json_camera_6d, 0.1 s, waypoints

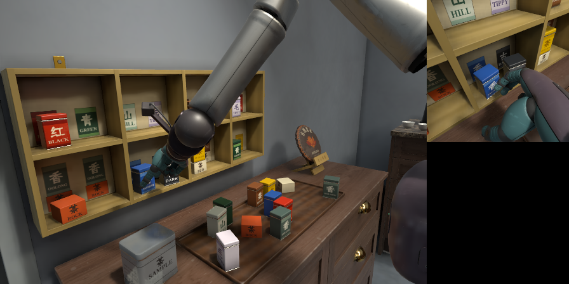R -163 90 652, -62 74 25, 11 -24 97, 65, tips 15 7 124, 24 86 126, 6 87 125, -10 41 66, -21 40 59. Base. Camera 1241, -4 -97 -22
{"arm": {"position": [-0.163, 0.090, 0.652], "rotation": [-0.777, -0.627, -0.061, 0.114, -0.236, 0.965], "gripper": 0.065, "thumb": [0.015, 0.007, 0.124], "index": [0.024, 0.086, 0.126], "middle": [0.006, 0.087, 0.125], "ring": [-0.010, 0.041, 0.066], "little": [-0.021, 0.040, 0.059]}, "base": [0.000, 0.000, 0.000]}

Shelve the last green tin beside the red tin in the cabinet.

{"arm": {"position": [-0.056, 0.086, 0.723], "rotation": [-0.712, -0.595, -0.373, -0.322, -0.195, 0.926], "gripper": 0.065, "thumb": [0.015, 0.007, 0.124], "index": [0.024, 0.087, 0.126], "middle": [0.006, 0.086, 0.125], "ring": [-0.010, 0.041, 0.065], "little": [-0.021, 0.040, 0.059]}, "base": [0.000, 0.000, 0.000]}
